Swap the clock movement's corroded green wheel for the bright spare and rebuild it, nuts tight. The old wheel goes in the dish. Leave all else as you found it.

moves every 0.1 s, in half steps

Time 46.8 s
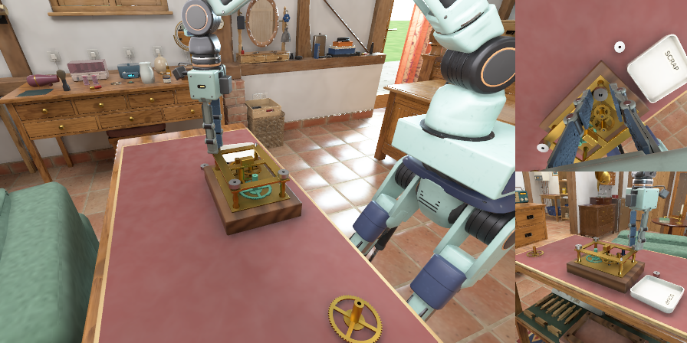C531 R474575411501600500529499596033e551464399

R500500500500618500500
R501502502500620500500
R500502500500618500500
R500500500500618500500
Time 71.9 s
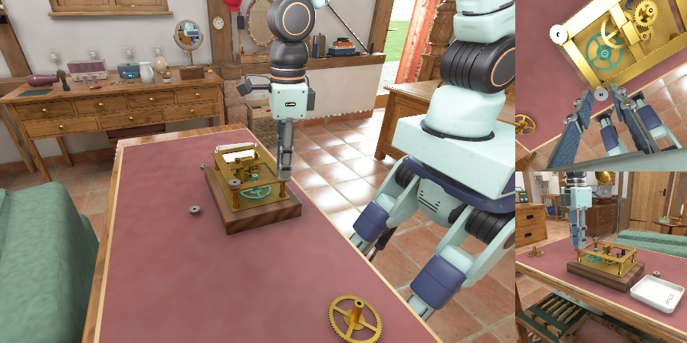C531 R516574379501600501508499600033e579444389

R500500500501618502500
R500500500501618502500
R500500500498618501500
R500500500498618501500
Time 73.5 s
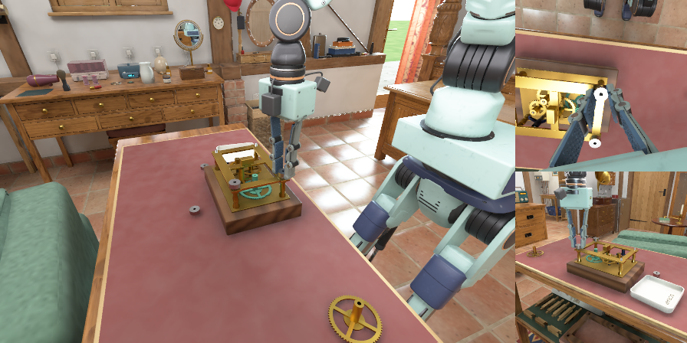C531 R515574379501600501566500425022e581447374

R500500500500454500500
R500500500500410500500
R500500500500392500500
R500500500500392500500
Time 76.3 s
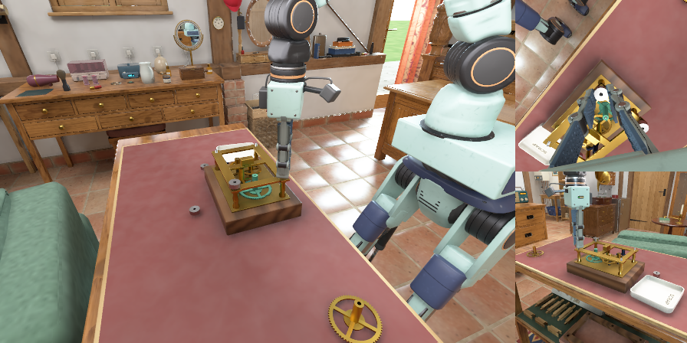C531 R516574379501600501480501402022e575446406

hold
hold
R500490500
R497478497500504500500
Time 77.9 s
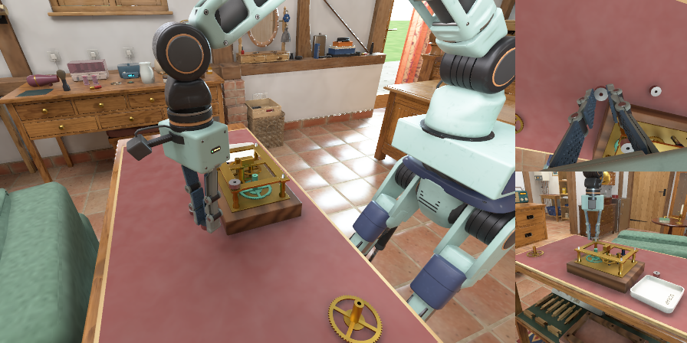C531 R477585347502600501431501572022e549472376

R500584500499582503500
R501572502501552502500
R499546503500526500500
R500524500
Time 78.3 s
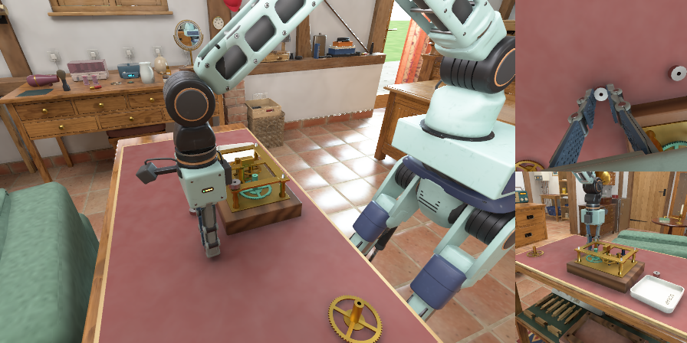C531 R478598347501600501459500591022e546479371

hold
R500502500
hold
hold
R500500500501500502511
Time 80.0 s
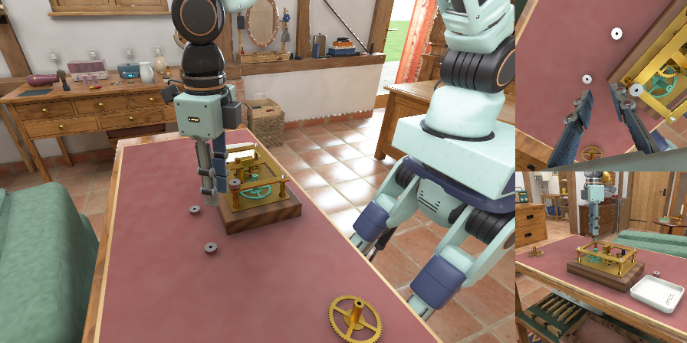C531 R482573355501600500528499596033e558463373

R544468581500616500500
R535490561501616497500
R518498536501614497500
R508500512502614499500
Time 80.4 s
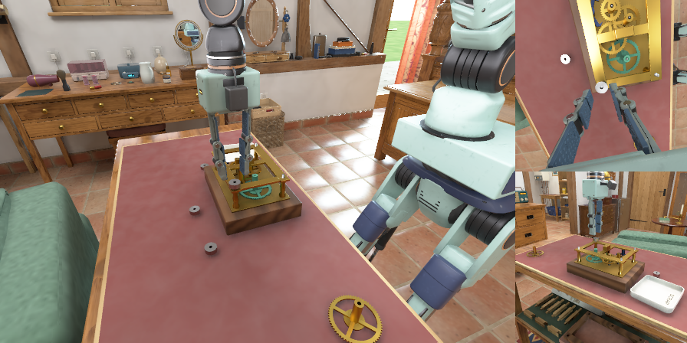C531 R489568369501600500596499529033e566456373

R503502503502614499500
R500502500500614500500
R500502500500616500500
R502502499500600500500
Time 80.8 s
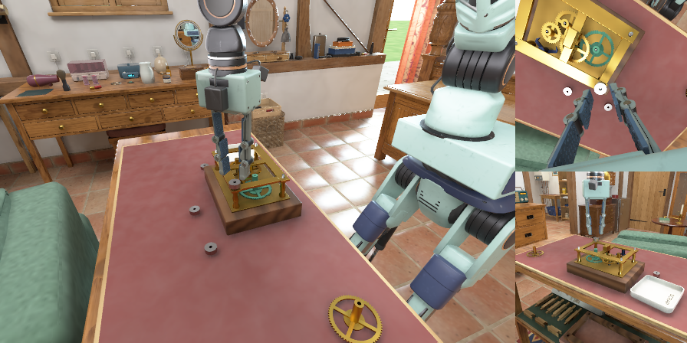C531 R489568369501600500585500447033e568458367

R500500500500576500500
R500500500502546499500
R500500500
R499500498500504500500
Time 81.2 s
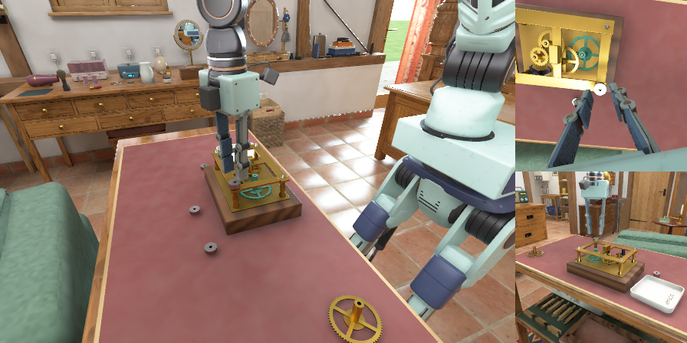C531 R489568369501600501566500425033e568460363

hold
hold
R498508501
R497516503
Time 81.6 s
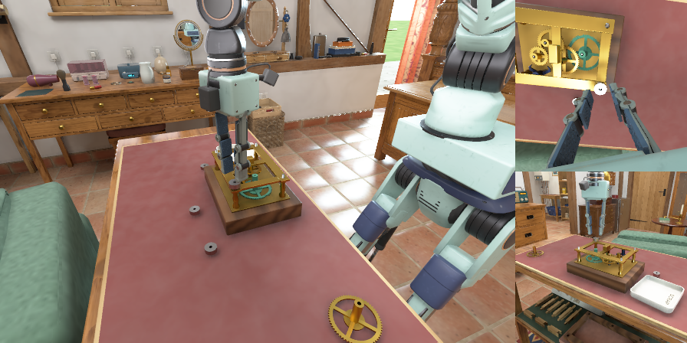C531 R489569369501600501566500425033e568460363

R499526503
R500528500
R499522498
R500514500500500500481
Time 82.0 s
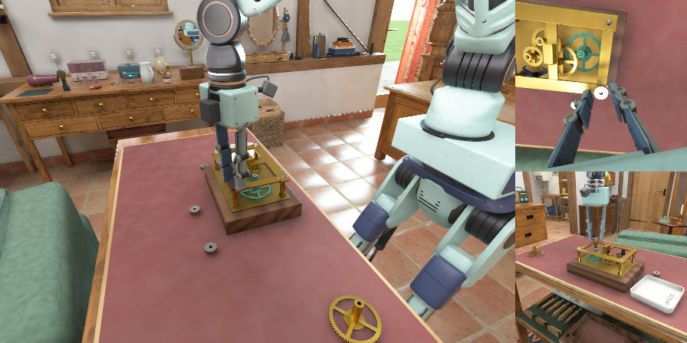C531 R489575369501600501566500425033e566462363

hold
hold
hold
hold
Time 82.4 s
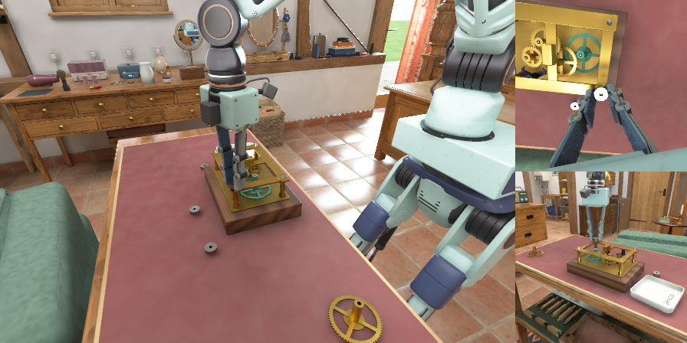C531 R489575370501600501566500425022e565462363

hold
R498498501500492500500
R498498501500450500500
R498498501500406500500
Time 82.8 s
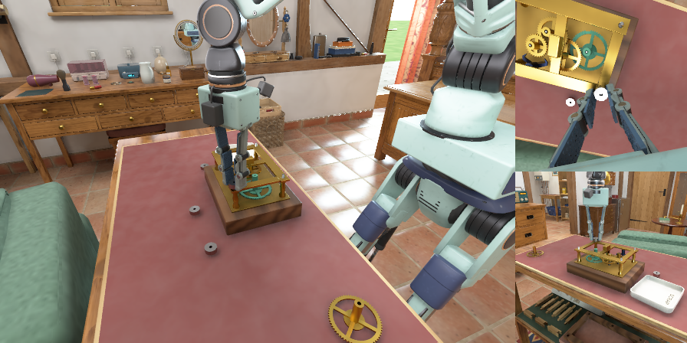C531 R489575370501600501583500445022e565462364

R498498501498386501500
R498498501498382501500
R498498501498382501500
R497498499500382500500
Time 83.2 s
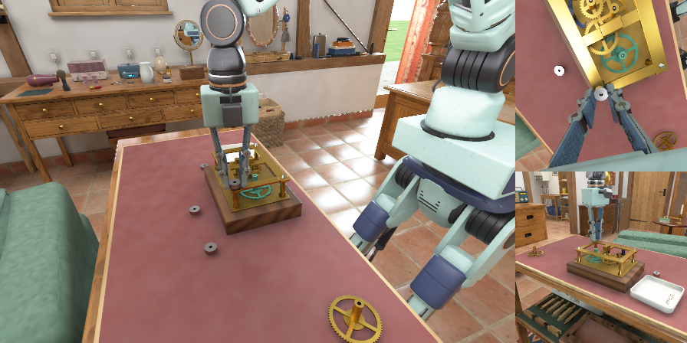C531 R489575370501600501598499518022e564459371

R497498499500382500500
R497498499500382500500
R498498501500382500500
R498498501500380500500
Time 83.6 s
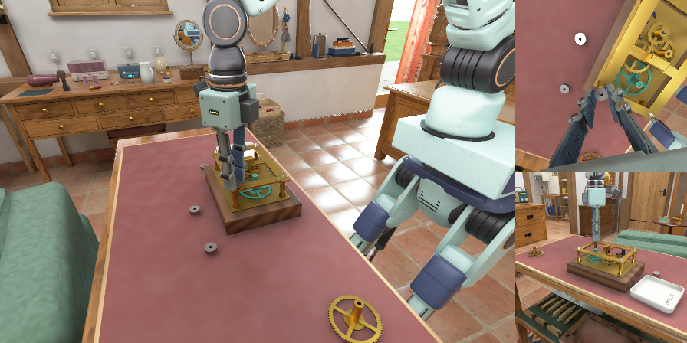C531 R489575369501600501547499588022e563457378

R497498499500384500500
R497498499500384500500
R497498499500382500500
R497498499500380500500
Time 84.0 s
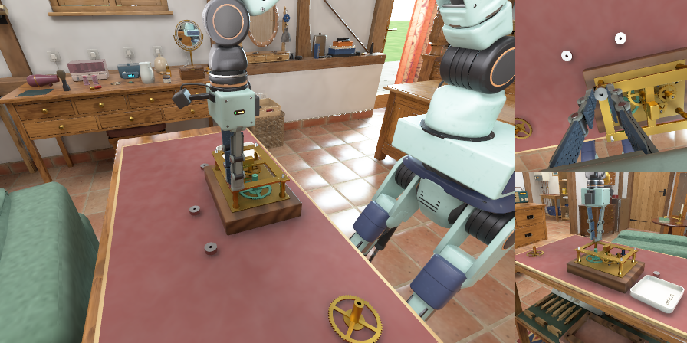C531 R489575369500600501451500587022e561457385

R497498499500382500500
R497498499500382500500
R497498499500382500500
R497498499500382500500
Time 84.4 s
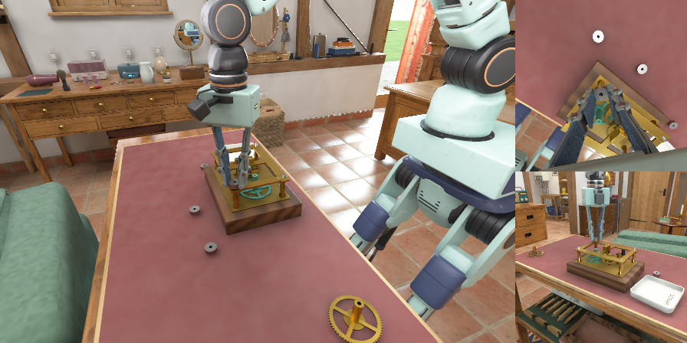C531 R489575369500600501401500516022e559457392

R497498499500382500500
R497498499500386500500
R497498499500402500500
R497498499500428500511
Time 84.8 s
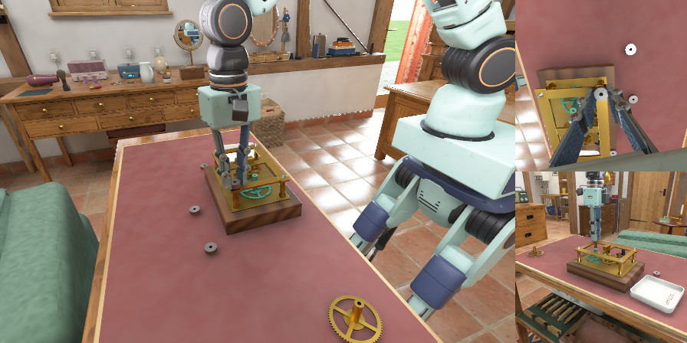C531 R489575369500600500418501443022e558458399

R497498499500462500500
R497498499500486500500
hold
hold
hold
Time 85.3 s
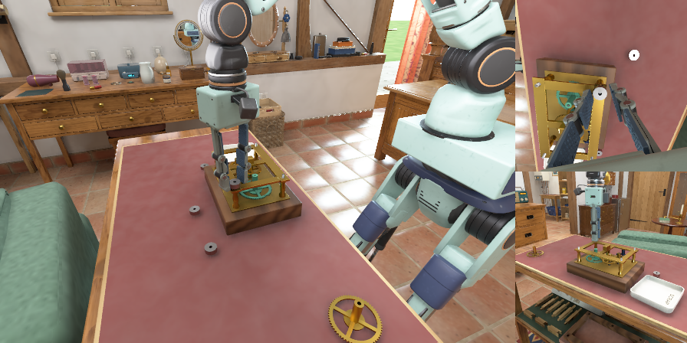C531 R489575369500600500425500434033e557458400

hold
hold
R502500499
hold
R502500499
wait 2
R501502502500550500500
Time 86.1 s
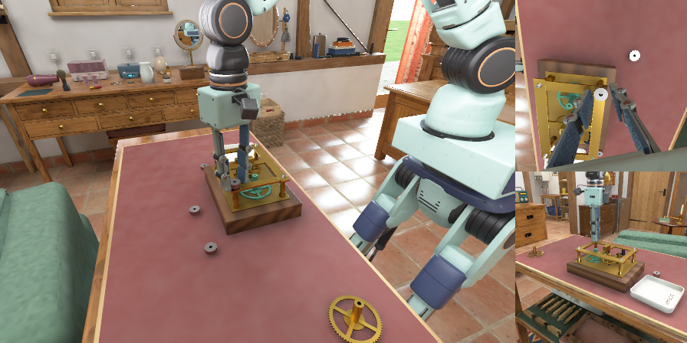C531 R489575369500600500422501438033e557458400

R501502502499600498500
R500500500499616498500
R500500500500616500500
R500500500501616502500
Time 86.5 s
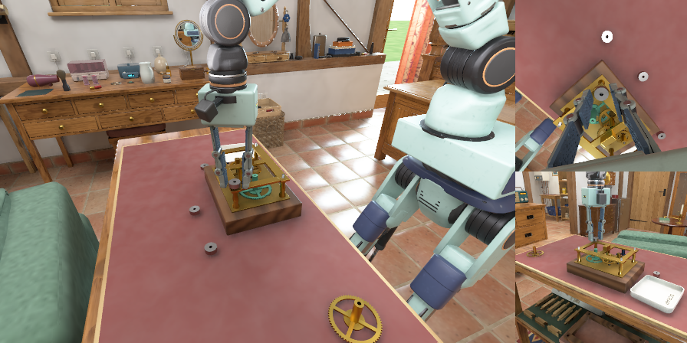C531 R489575369501600500402501520033e559457394

R500498500500616500500
R500498500500618500500
R500500500500618500500
R500500500500618500500
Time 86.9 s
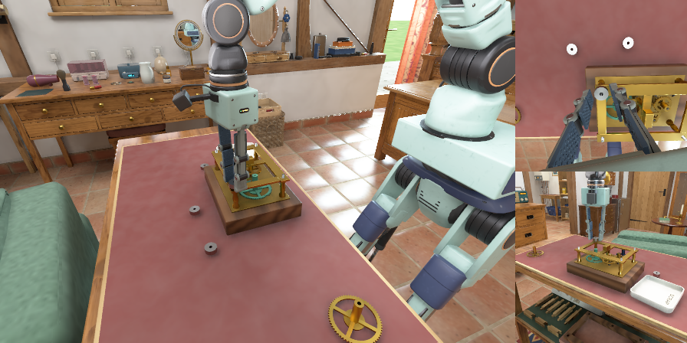C531 R489575369501600500454500589033e561456387

R500500500500618500500
R500500500500618500500
R500502500499618498500
R500502500499620498500
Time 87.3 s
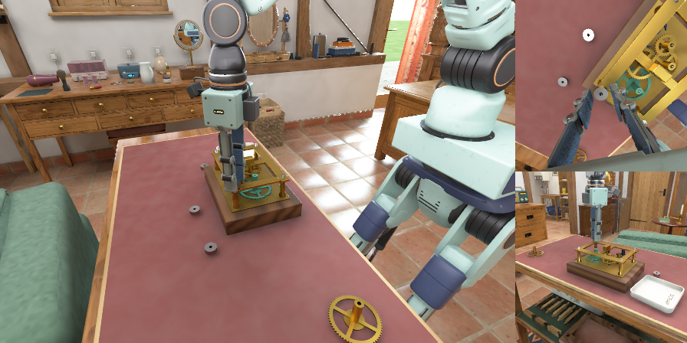C531 R489575370501600500541500591033e562457381

R500500500502618499500e508506459
R499498498502616499500
R499500498500616500500
R499502503500620500500
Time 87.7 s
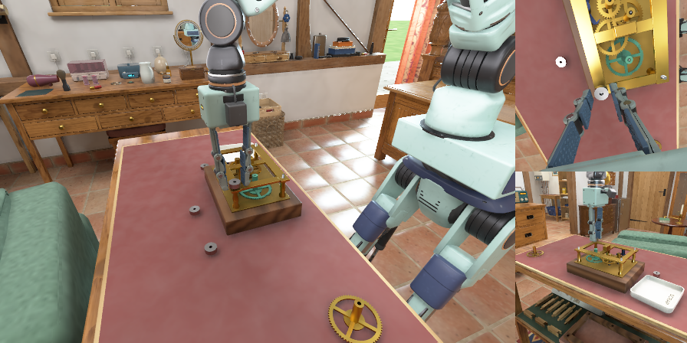C531 R489575370501600500597499526033e563458373

R501500502500618500500
R500500500502618499500
R500500500502614499500
R499500498500592500500
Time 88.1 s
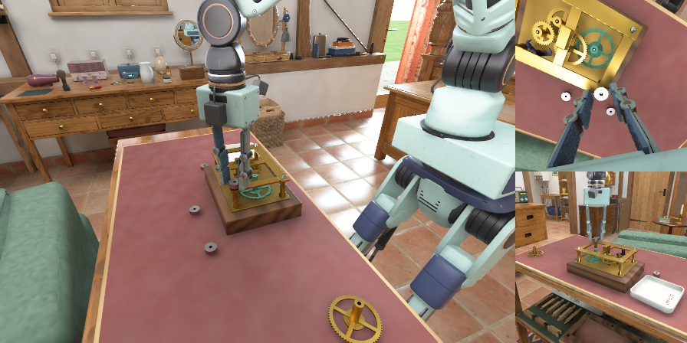C531 R489575370501600500587499451033e565461365

R500500500500566500481
R501500502500538500500
R500500500500508500500
R500500500500456500500
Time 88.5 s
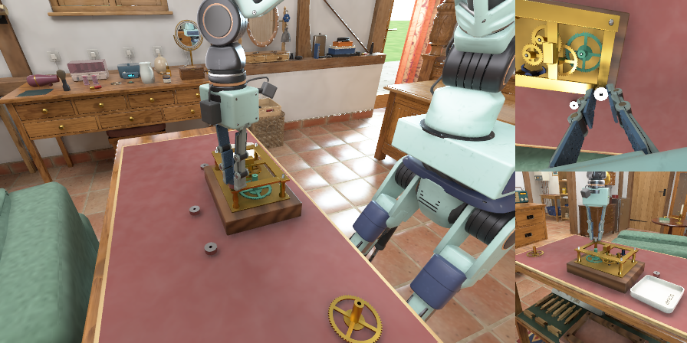C531 R489575370501600500568499427022e565462363

R500500500500406500500
R500500500500386500500
R500500500500382500500
R500500500498382501500
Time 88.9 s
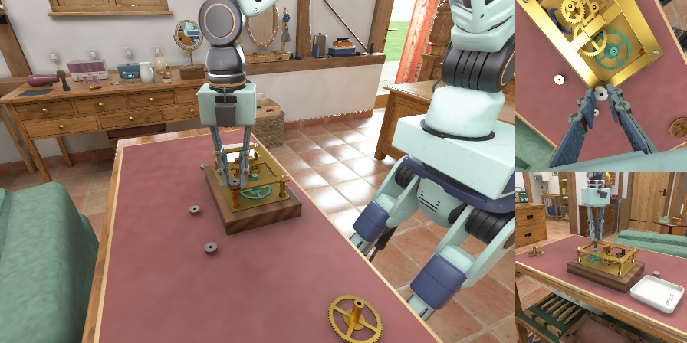C531 R489575369501600501600499507022e564459369

R500500500498380501500
R500500500498380501500
R500500500500382500500
R500500500500382500500
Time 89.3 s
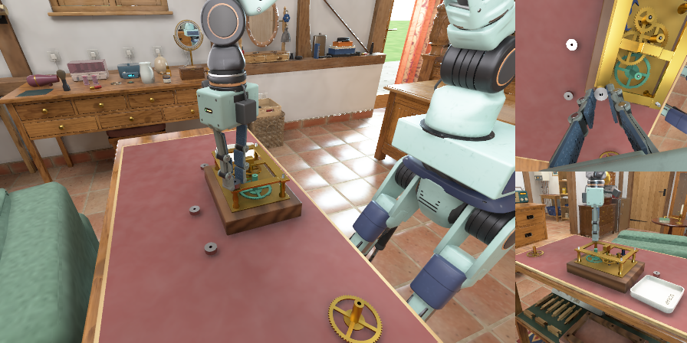C531 R489575369501600501557499582022e563458377

R500500500498382501500
R500500500498382501500
R500500500500382500500
R500500500500382500500
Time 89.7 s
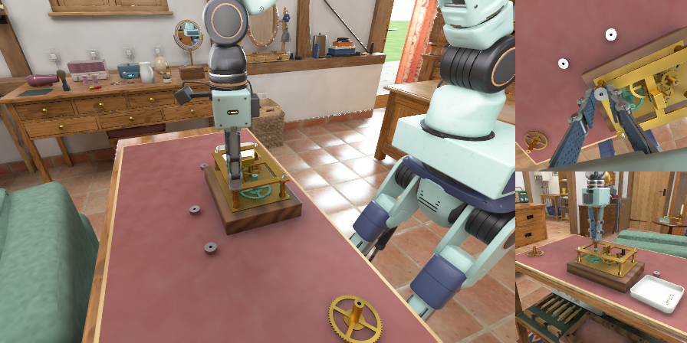C531 R489575369501600500471500596022e561456384

R500500500500384500500
R500500500500382500500
R500500500500380500500
R500500500500382500500
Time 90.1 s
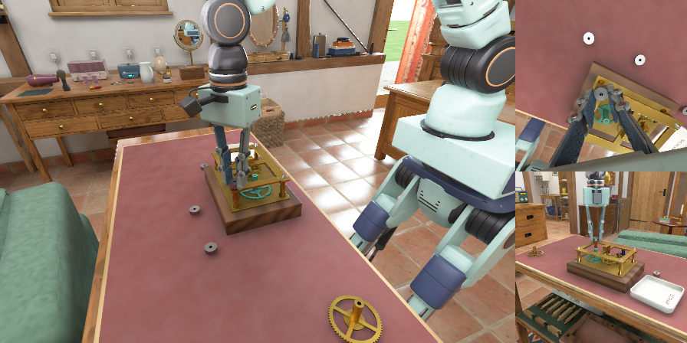C531 R489575369501600500407500538022e560456391

R500500500500382500500
R500500500500382500500
R502500499500384500500
R502500499500404500500
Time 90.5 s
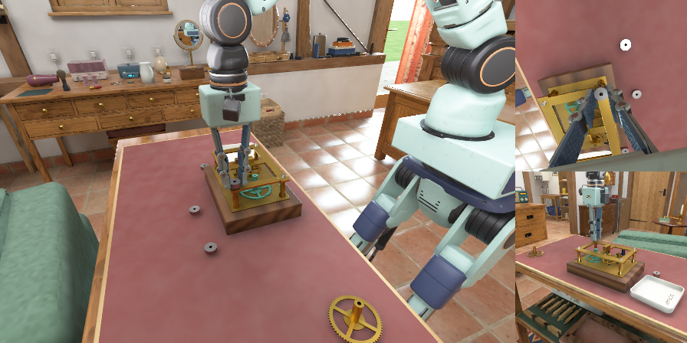C531 R489575369500600500411500454022e558457398

R502500499500430500511
R502500499500462500500
hold
hold
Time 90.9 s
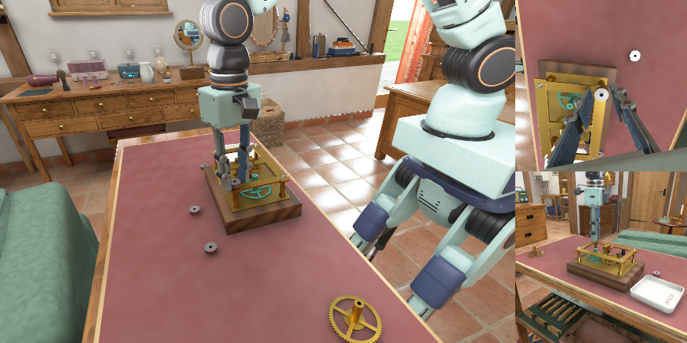C531 R490575369500600500425500434033e558458400

R498502501500508500500
R498500501500550500500
R500500500500594500500
R501498497500614500500
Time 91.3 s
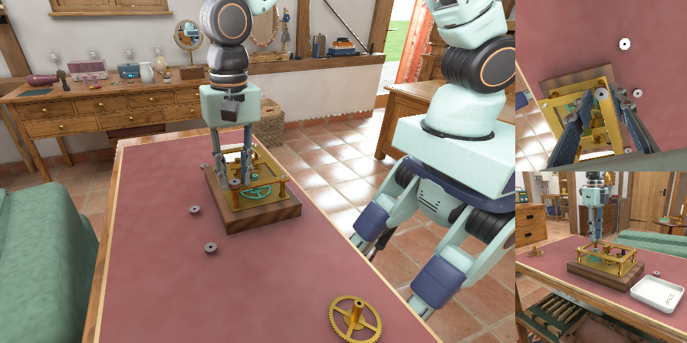C531 R489575369501600500406501465033e558457397

R500500500500618500500
R498500501500618500500
R500500500500616500500
R500498500500616500500
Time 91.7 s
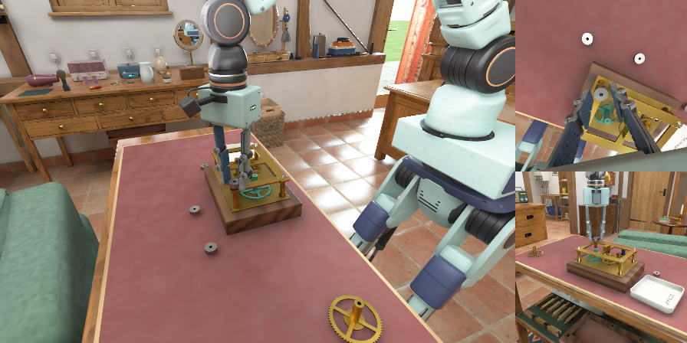C531 R489575369501600500420500560033e560457390

R500498500500618500500
R500500500500618500500
R500500500500618500500
R500500500500618500500
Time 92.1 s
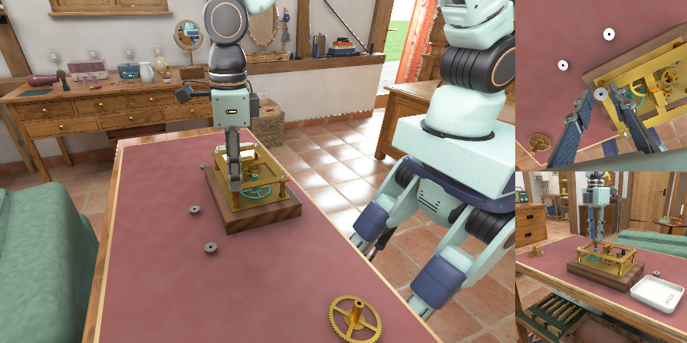C531 R489575369501600500486500599033e562456383

R500500500500618500500
R500502500500616500500
R500500500500616500500
R500500500500618500500
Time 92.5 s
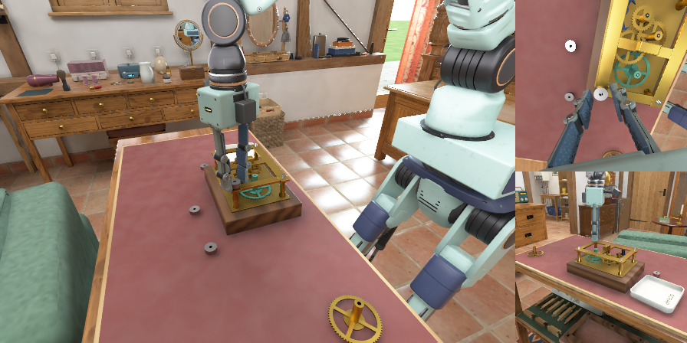C531 R489575370501600500576499565033e563457377

R499500498500618500500
R499500498500618500500e506512460
R500500500500618500500
R500500500500618500500
